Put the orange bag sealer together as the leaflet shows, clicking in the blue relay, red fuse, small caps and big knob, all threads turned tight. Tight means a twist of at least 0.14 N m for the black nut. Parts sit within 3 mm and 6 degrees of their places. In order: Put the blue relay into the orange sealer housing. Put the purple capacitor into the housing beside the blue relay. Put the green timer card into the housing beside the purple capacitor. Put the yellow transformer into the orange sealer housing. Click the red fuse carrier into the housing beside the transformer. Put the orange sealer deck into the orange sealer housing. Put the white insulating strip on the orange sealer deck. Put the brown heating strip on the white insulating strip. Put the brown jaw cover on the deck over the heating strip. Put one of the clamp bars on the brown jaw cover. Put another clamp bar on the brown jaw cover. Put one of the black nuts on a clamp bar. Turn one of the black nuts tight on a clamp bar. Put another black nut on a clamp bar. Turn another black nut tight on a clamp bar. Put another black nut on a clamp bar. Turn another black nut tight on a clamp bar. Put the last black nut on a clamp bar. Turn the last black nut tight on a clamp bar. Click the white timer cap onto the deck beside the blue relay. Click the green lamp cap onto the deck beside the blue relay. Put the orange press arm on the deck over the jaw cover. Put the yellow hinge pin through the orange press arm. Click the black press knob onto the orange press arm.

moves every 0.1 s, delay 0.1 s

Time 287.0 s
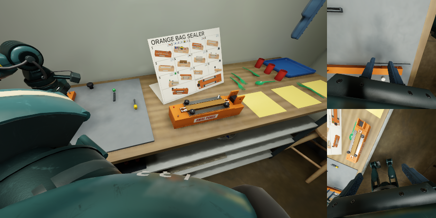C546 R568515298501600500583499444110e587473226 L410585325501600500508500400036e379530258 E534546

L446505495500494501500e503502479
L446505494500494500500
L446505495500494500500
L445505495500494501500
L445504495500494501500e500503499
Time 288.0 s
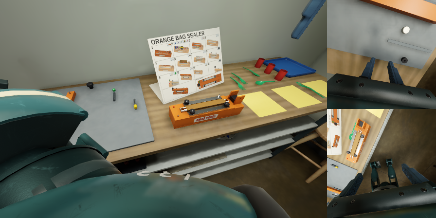C546 R569515298501600500583499444110e587473226 L352590319500600500530500404036e380532248 E534546

L473503498500497501500
L487501500
L496500501
hold
hold
hold
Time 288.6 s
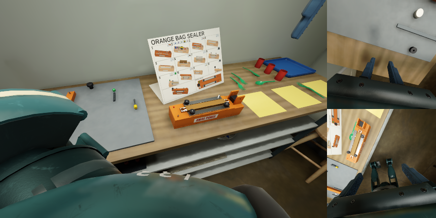C546 R569515298501600500583499444110e587473226 L343591318500600500533500406036e380533253 E534546

B499496500
B498489500
B496481500
B495475500
B494470500
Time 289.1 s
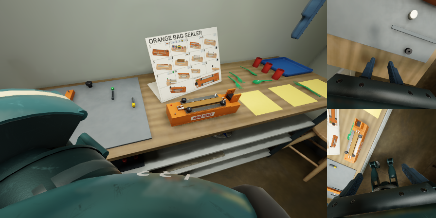C546 R568515298501600499583499444110e587473226 L343591318500600500533500406036e380533252 E534546

B494467500
B493467500
B493469500
B494473500
B496478500
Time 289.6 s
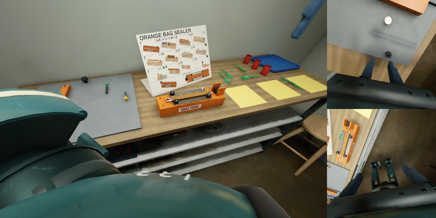C546 R569515298501600500583499444110e586473227 L343591318500600500533500406036e379533254 E534546

B498485500
B499493500
hold
hold
hold
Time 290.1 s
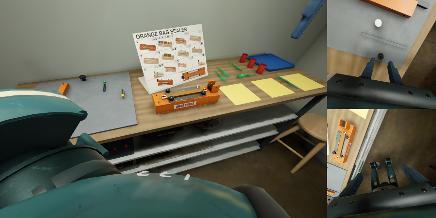C546 R569515298501600500583499444110e587473226 L343591318500600500533500406036e380533252 E534546

hold
L500511500
L499522501
L499524501
L500519501
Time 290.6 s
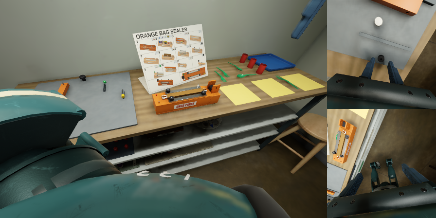C546 R569515298501600500583499444110e587473226 L342597319500600500533500406036e380535253 E534546

L500515500
L500513500
L500508500
hold
hold
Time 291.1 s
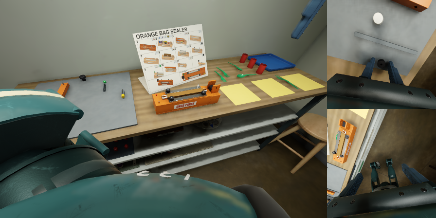C546 R569515298501600500583499444110e587473226 L342603319500600500533500406036e380537254 E534546

L500500500500501500464
hold
L500500500500500500500
hold
hold
hold
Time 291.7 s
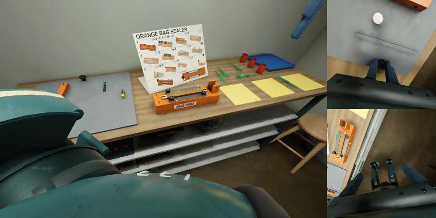C546 R569515298501600500583499444110e587473226 L342603319500600500533500406020e380537254 E534546

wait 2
L500484500e500497498
L500467500e501490497
L500453499e501482497
L502449500e501480499
L511451503500498500500e501483499
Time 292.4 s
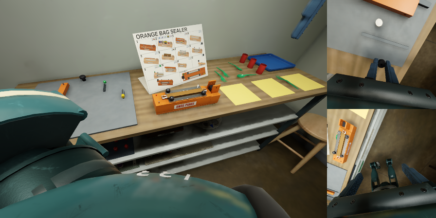C546 R568515298501600500583499444110e587473226 L342589319500600500533500406020e380533253 E534546

L523460507500495500500e502484497
L538475511500494500500e502488496
L549490514500493500500e501495497
L554498515500493499500e500499500
L554500515500493499500e500498503
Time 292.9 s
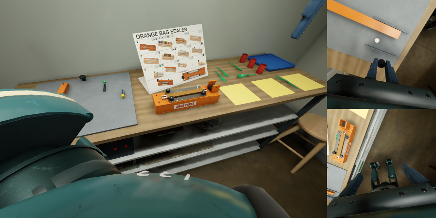C546 R568515298501600500583499444110e587473226 L360574324499600500542501409020e380527251 E534546

L555500515500492499500e499499508
L555501515500492499500e498500512
L554501516500493499500e498499516
L554501516500493500500e498499520
L554500515500493500500
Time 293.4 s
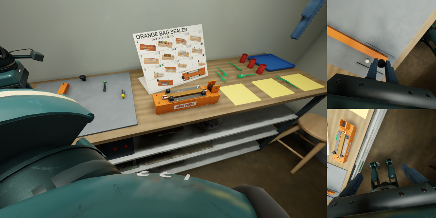C546 R568515298501600500583499444110e587473226 L386574331500600500552500415020e380526256 E534546

L554500515501493499500
L554501515501492499500
L554500515500492499500
L554500515500492500500e505506544
L554500515500493500500
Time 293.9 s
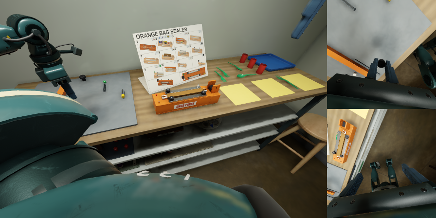C546 R568515298501600500583499444110e587473226 L417574340500600500565500424020e380525272 E534546

L554500516501493500500
L554501516500492499500
L554501515500492499500
L554500515500493500500
L554500516501493500500
